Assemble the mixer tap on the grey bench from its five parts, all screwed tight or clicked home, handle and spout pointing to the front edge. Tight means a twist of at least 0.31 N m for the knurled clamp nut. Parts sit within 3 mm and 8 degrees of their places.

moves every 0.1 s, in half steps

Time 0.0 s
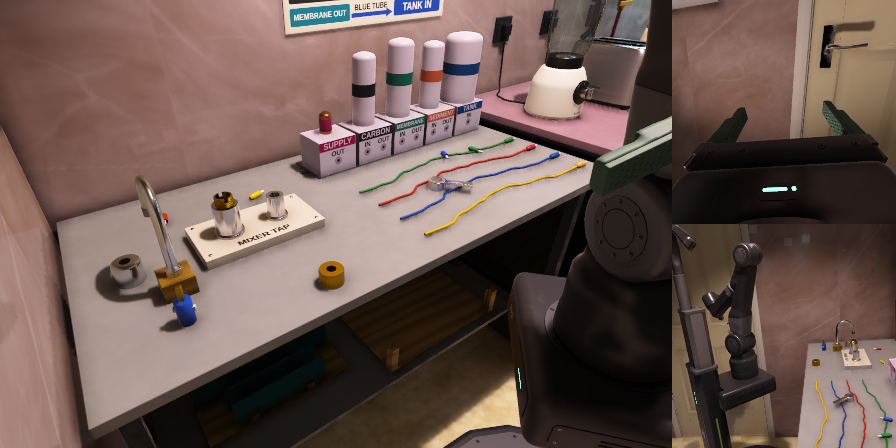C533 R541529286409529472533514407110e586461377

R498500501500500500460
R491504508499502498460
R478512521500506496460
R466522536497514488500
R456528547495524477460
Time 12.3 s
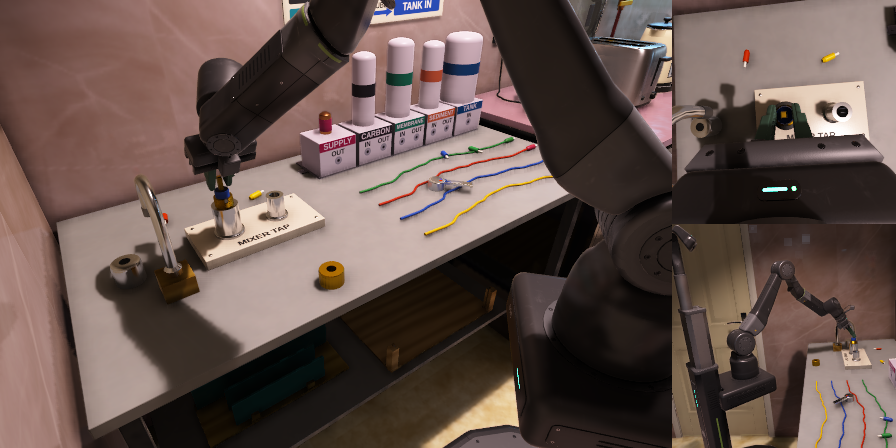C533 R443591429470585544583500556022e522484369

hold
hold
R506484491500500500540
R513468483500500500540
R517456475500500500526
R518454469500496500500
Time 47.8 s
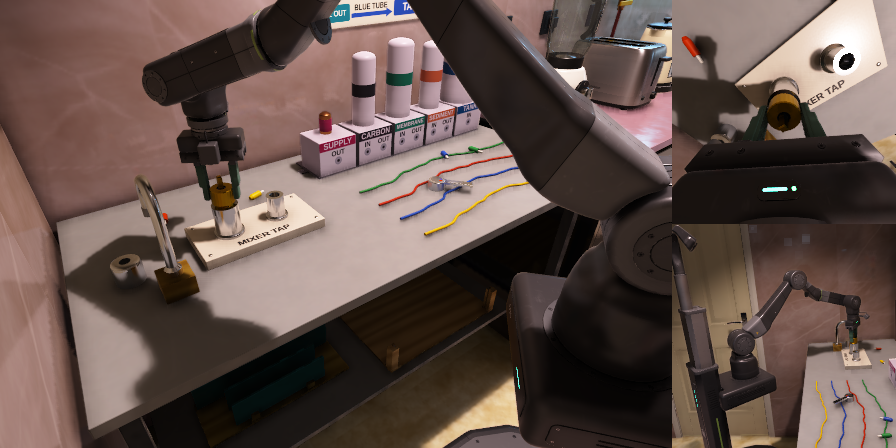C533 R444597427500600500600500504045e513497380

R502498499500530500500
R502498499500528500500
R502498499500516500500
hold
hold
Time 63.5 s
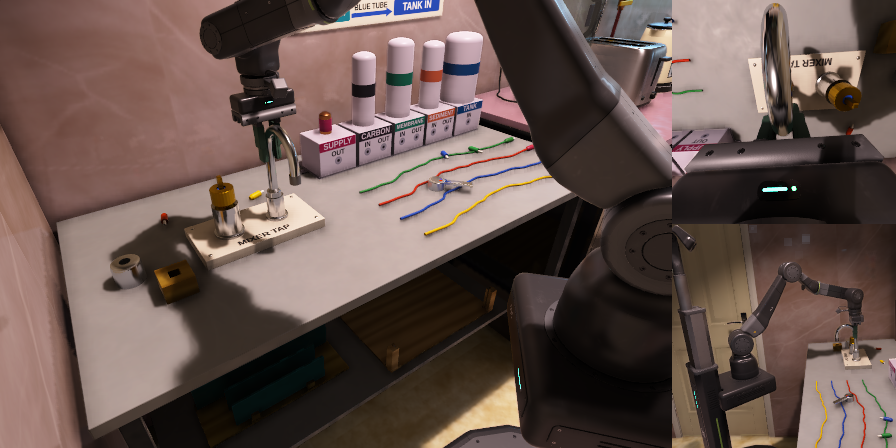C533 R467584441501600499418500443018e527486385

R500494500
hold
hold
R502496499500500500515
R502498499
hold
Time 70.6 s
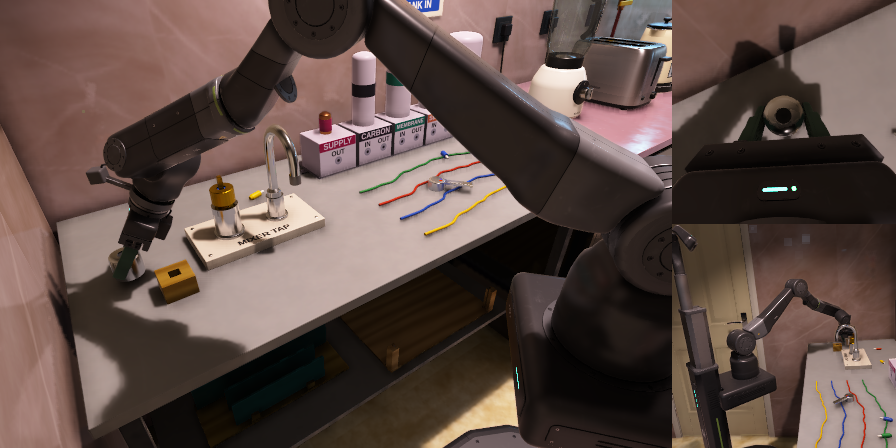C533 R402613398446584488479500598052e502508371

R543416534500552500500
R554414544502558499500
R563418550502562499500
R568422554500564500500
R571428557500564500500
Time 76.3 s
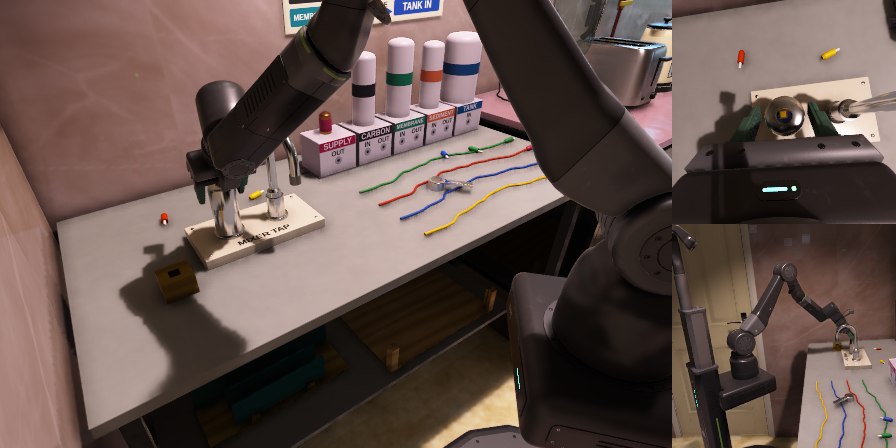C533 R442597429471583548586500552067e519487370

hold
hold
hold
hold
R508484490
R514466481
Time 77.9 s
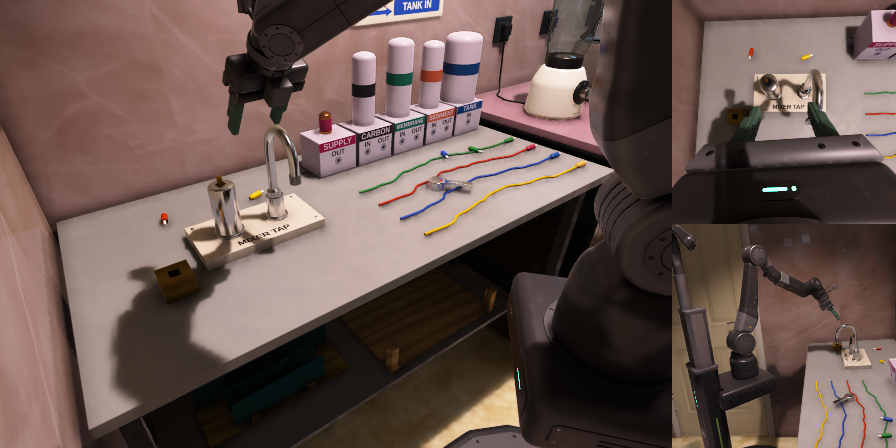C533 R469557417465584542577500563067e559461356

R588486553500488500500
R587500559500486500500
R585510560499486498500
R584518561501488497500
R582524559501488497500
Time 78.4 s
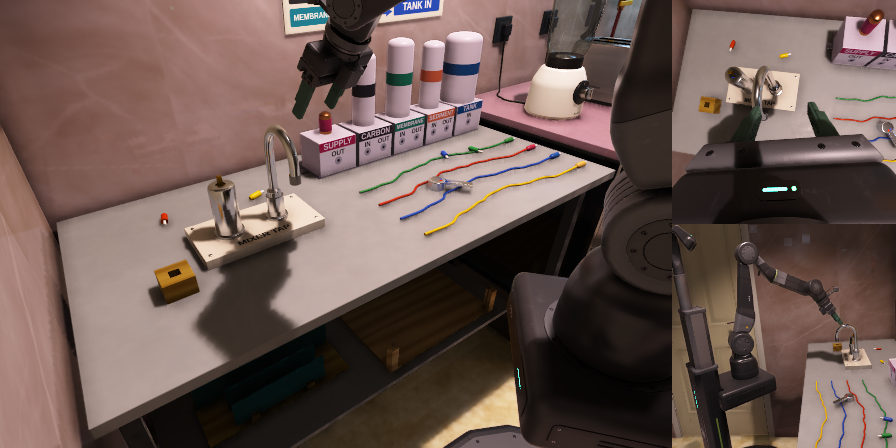C533 R490557431460584537570501572067e572459358

R581530557499486498500
R581534557499486498500
R580536558501486497500
R578540555501486497500
R578544552501488497500
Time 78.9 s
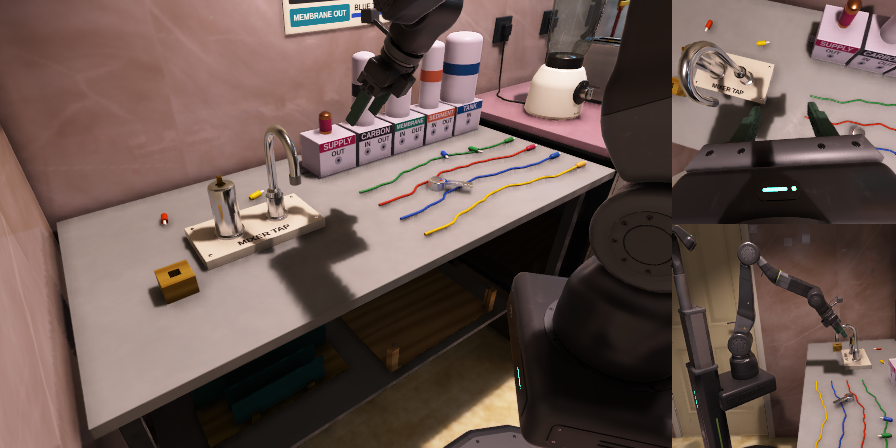C533 R514567449456585531559501581067e574460366

R580546551501488497500
R579548549502486499500
R578550548500486500500
R577552546499486498500
R577554543501486497500
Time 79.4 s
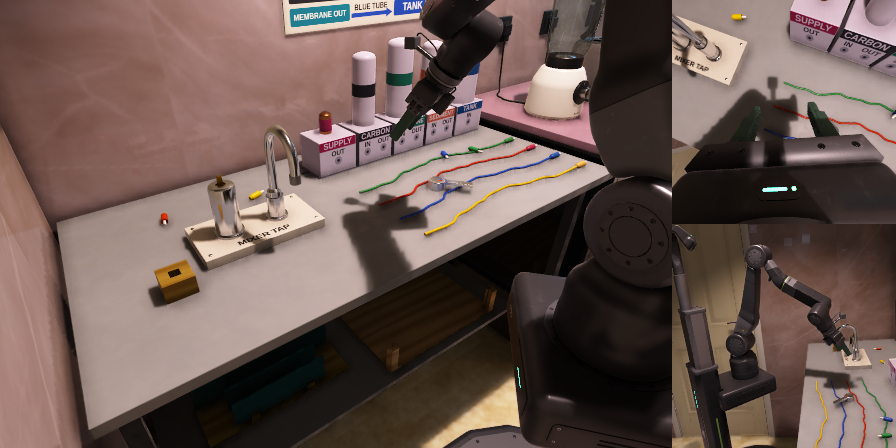C533 R534580462454585526550501587067e575464384

R577556539501486497500
R576560537501488497500
R575562535501488497500
R574564534500486500500
R569566530500486500500
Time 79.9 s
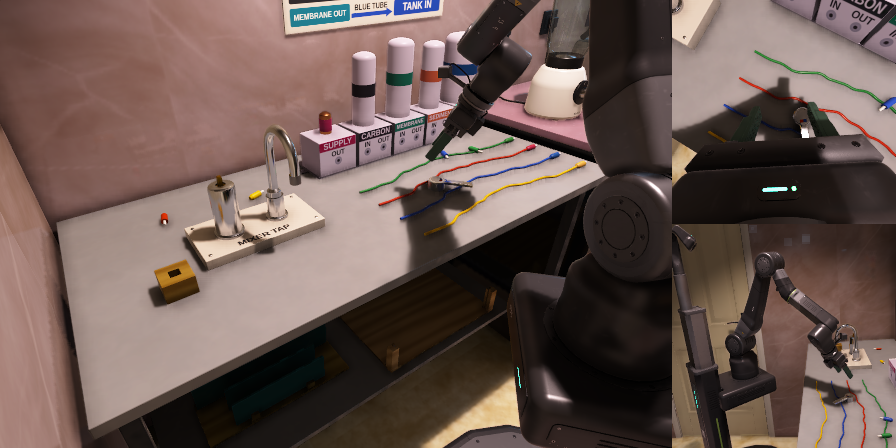C533 R556598474451585519537500593067e582474405

R554564525501490497500
R538558519
R515544512500498500500
R499528506
R494514502
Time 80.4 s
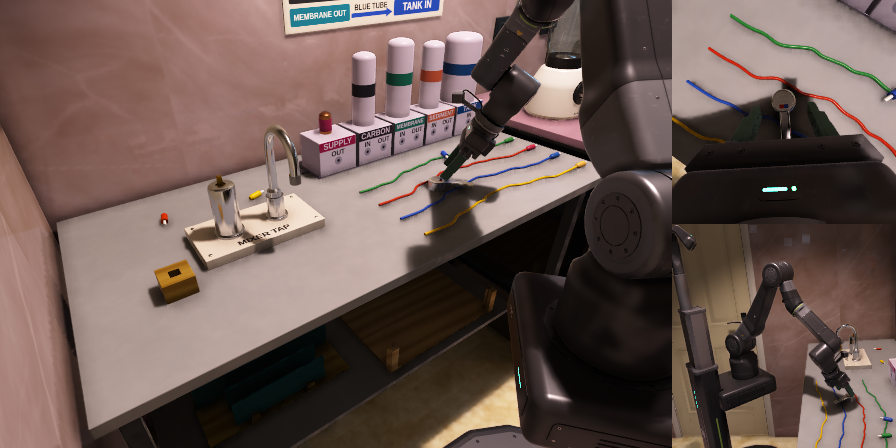C533 R565612479451586516532501595067e585483418

hold
R499498498
hold
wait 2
R498498497
hold
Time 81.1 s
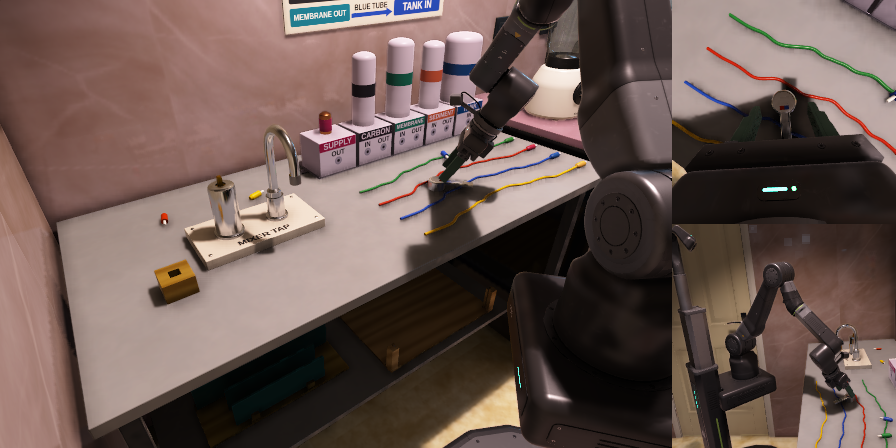C533 R564613479451586516532500595067e585484418

hold
R499500498
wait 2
R494508502
R488518503
R485526502
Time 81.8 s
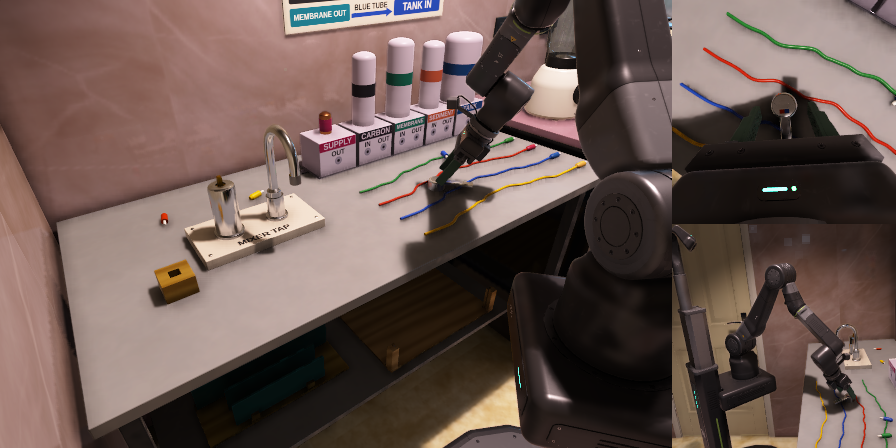C533 R562615480451586516532500595067e584485419

R485526502
R488522503
R489516502
hold
hold
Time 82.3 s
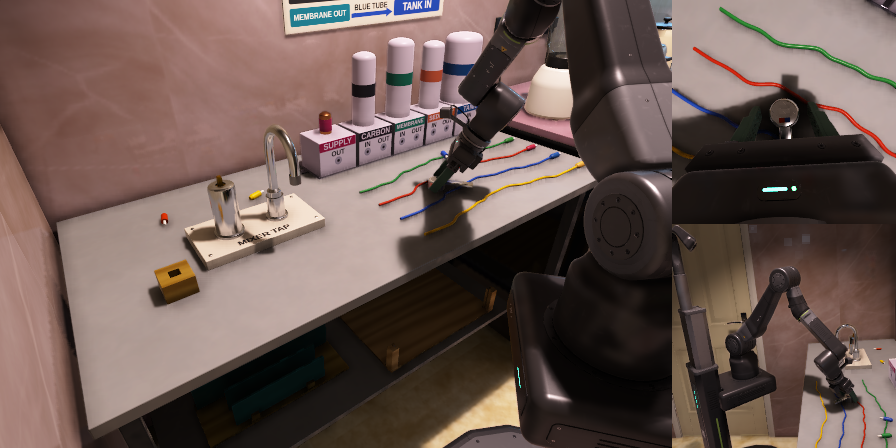C533 R560620481451586516532500595067e582489423

hold
hold
R499500498500500500460
R499500498500500500460
R499500498502500499460
R502498499502500499460
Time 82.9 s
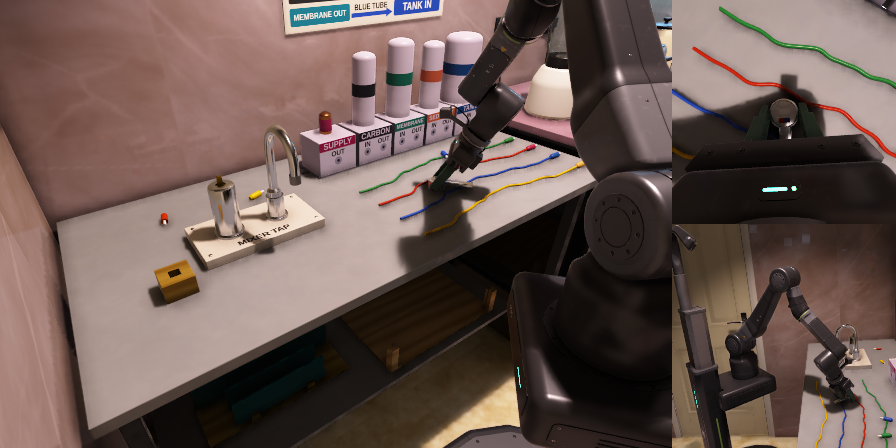C533 R559620480451586517532500595040e582489423

R501498497500500500490
R499498498500500500490
R499496498500500500490
R499482498
R494464499
R476450499500502500500
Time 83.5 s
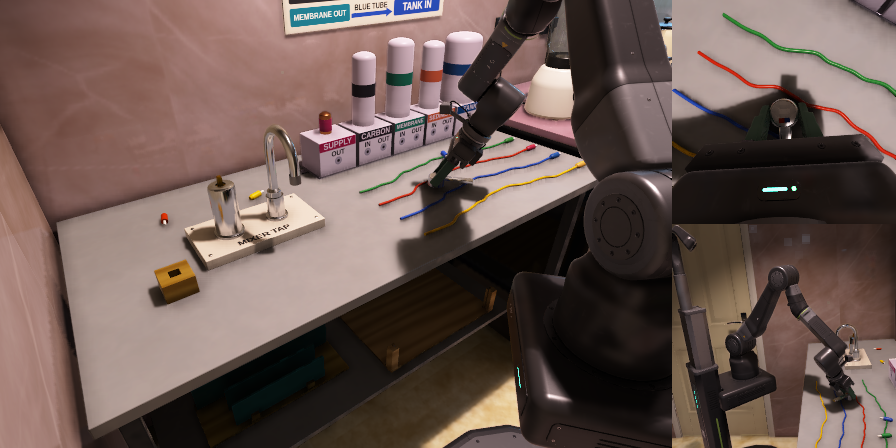C533 R559617481451586517532500595040e582486421

R455440500500506500500
R435434499500510500500
R422432497500512500500
R416432494500512500500
R414434491501512502500
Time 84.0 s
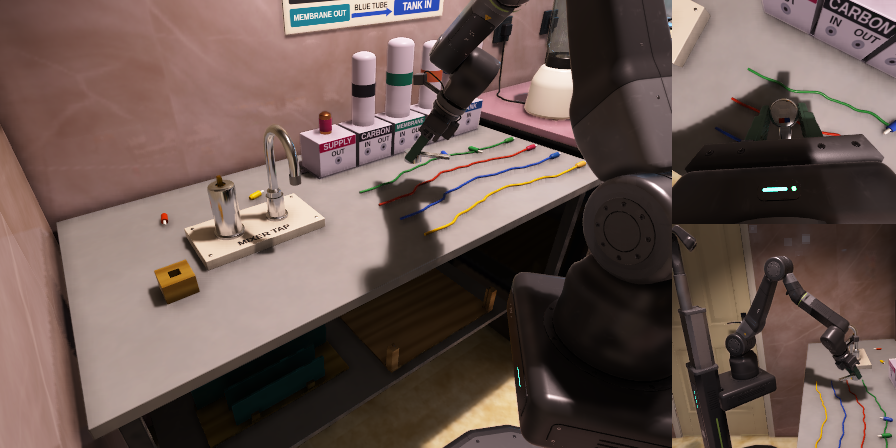C533 R544601480453586520539500592040e573477407

R412436488501514502500
R411438483500514500500
R411438479500512500500
R412440478501512502500
R412442473501514502500
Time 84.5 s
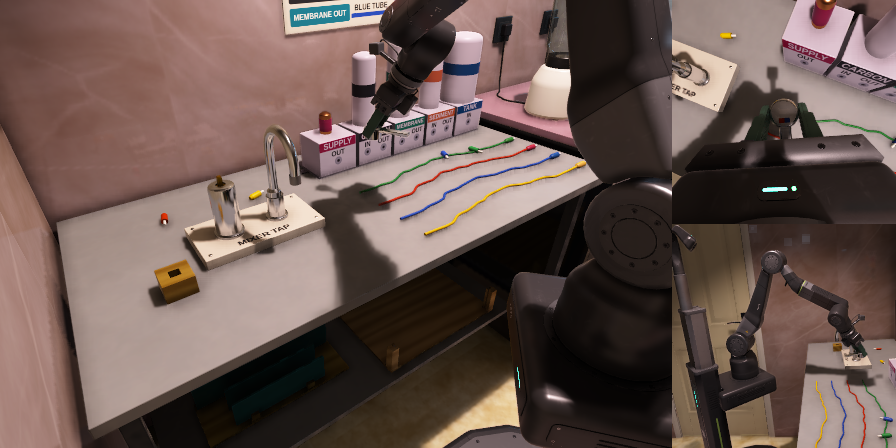C533 R517583476456586527551500586040e564471393

R412446470500514500500
R412446466500514500500
R413448463500514500500
R413450460501514502500
R414454455499514503500
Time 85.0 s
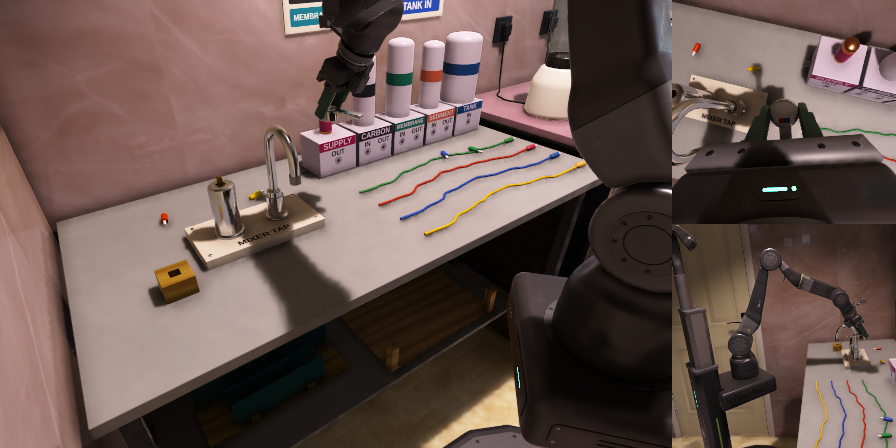C533 R492569467460586532562500578040e557468381

R414458450499512503500
R415460448500512500500
R415464445500514500500
R416470439501514502500
R418480434501514502500
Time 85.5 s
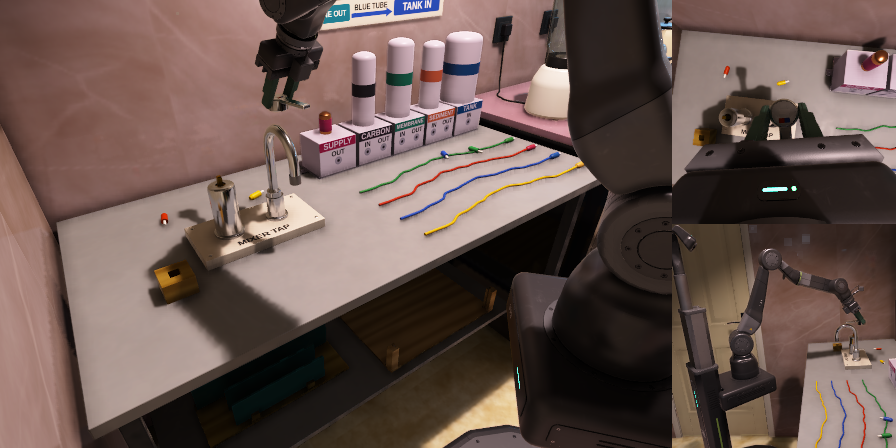C533 R468559453464586537572500570040e549468373

R419486433500512500500
R423500431498512501500
R428518427499514503500
R440542432501514502500
R451564441500512500500
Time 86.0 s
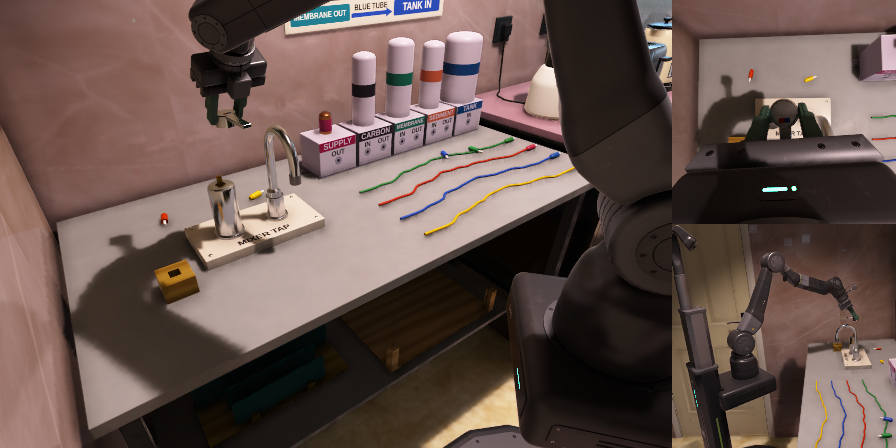C533 R448563434469586542580500560040e537473367

R470578460498510501500
R485578476499508503500
R496562490501504502500
R501540497
R503518498
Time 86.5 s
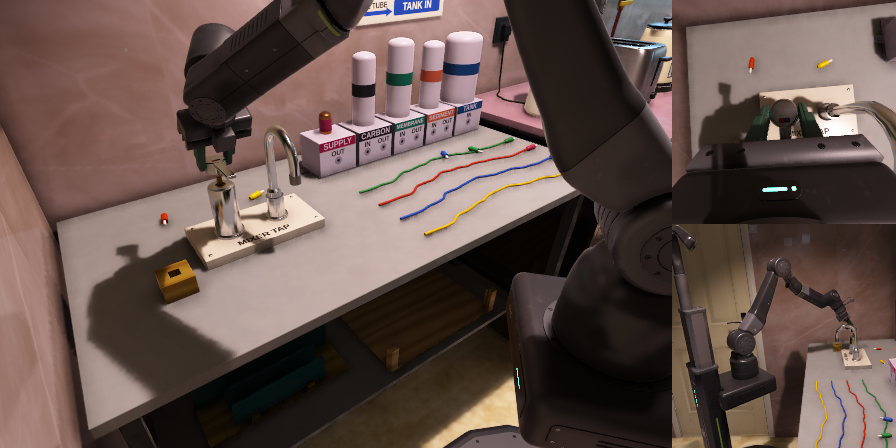C533 R443581428471585543584500555040e527480367

hold
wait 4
R503498501
hold
R503498501
hold
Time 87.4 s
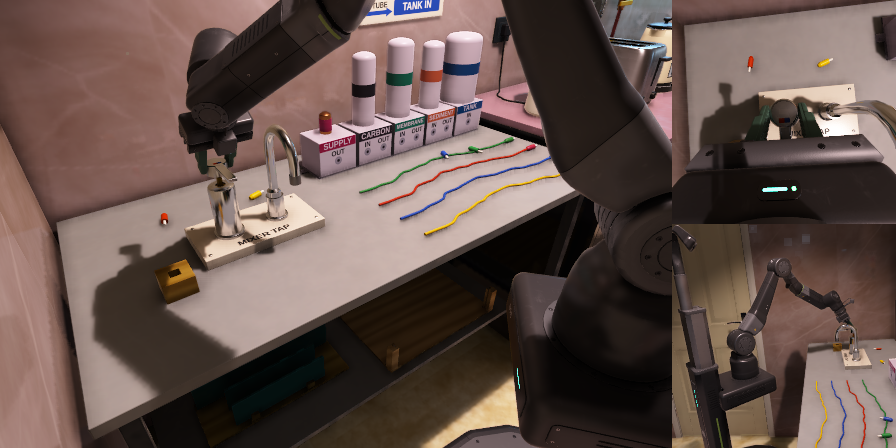C533 R443581428471585543583500555040e527480367

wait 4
R503504498
R505510497
R503514498
R502516499
R503520498499500498500
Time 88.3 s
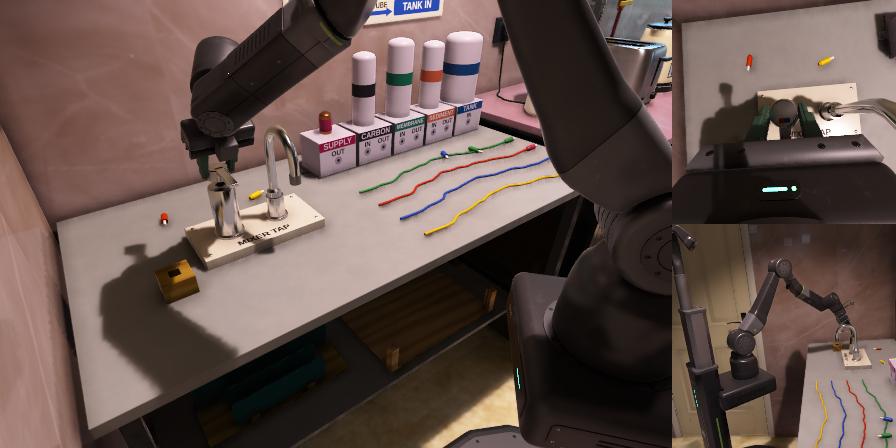C533 R443584428471585544583500555040e525481367

R503522498
R503522498
R503524498
R503532498
R503540498
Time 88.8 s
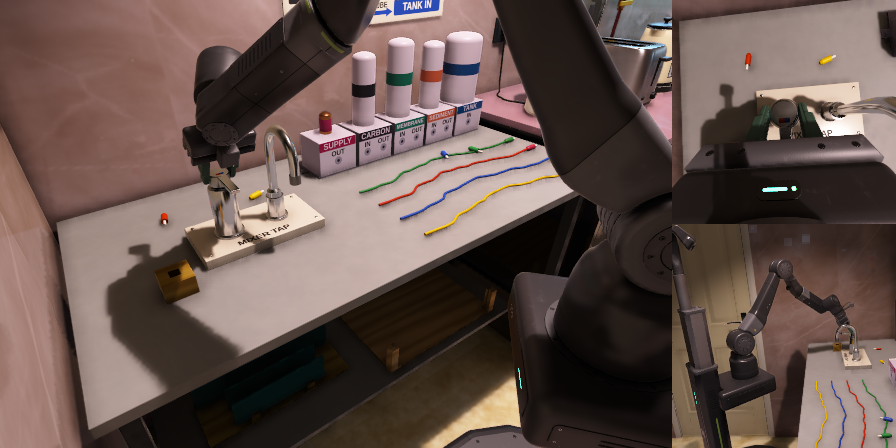C533 R443587428470585544583500555040e524482368

R503542498
hold
hold
R503528498
R503516498
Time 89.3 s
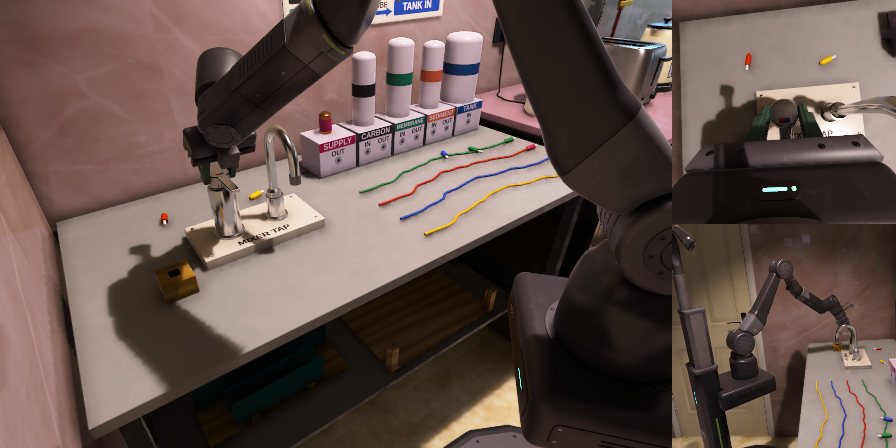C533 R443587428470585544583500555040e524482368

R503506498
R503496498
hold
R503494498
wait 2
R503496498500500500515
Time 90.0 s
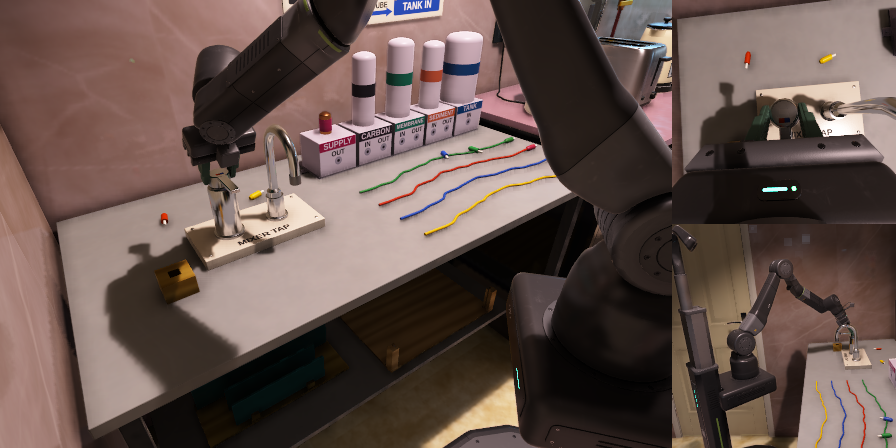C533 R443587428471586543583500555040e525482368

R502498499
hold
hold
hold
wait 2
R504482495500500500515
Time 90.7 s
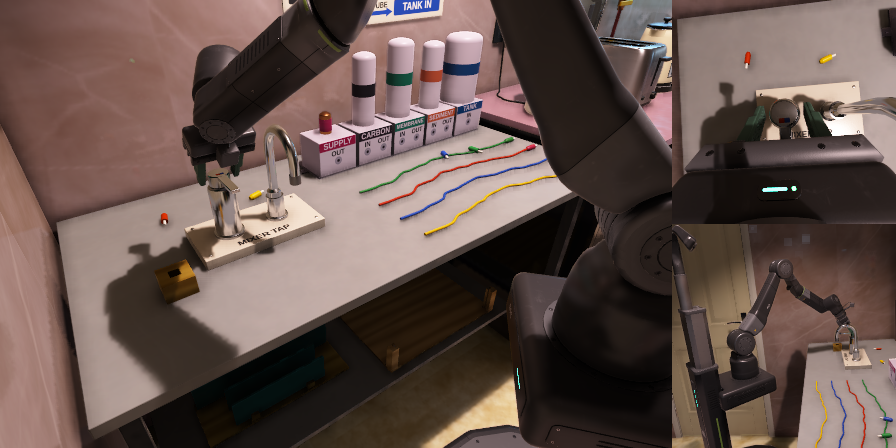C533 R443587428471586543583500555055e524482368

R508464490
R518444484
R527436478500498500500
R541440474500494500500
R549454473500494500500
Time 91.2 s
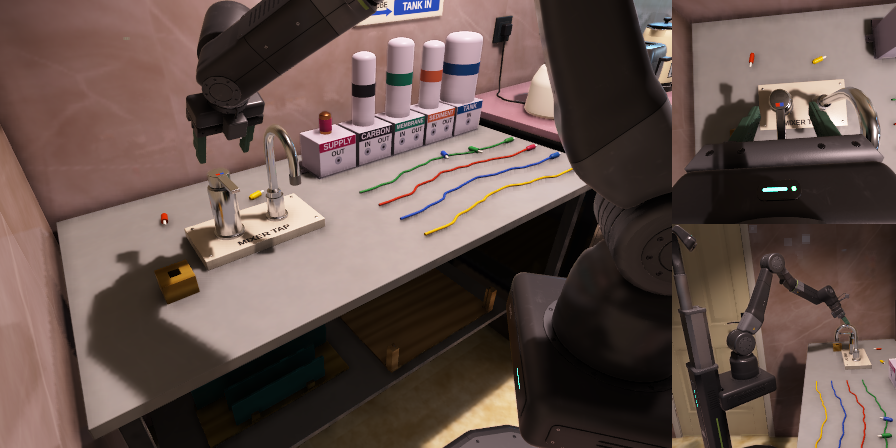C533 R450572423470585542582500557070e535473363

R542468480500494500500
R529482486500496500500
R515492493
hold
hold
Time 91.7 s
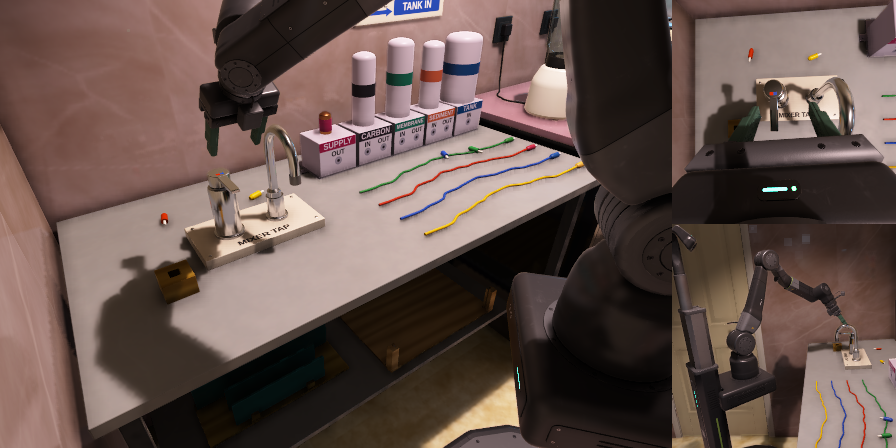C533 R455569421469585542581500559070e542469361

hold
hold
hold
hold
hold
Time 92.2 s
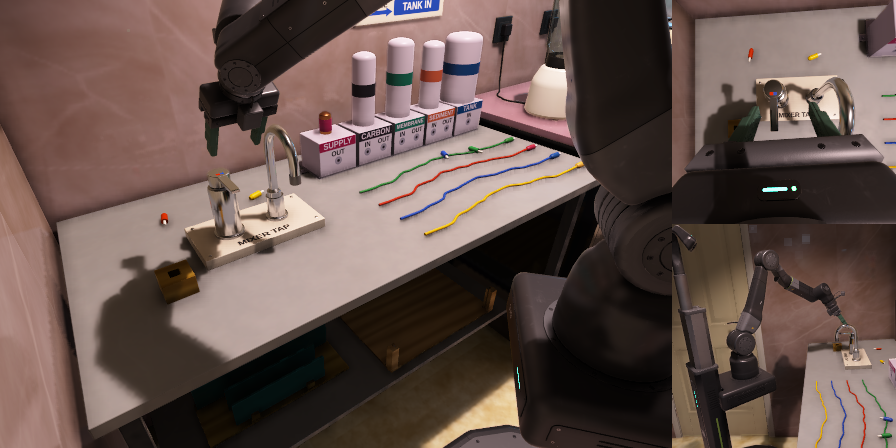C533 R455569421469585542581500559070e542469361

done
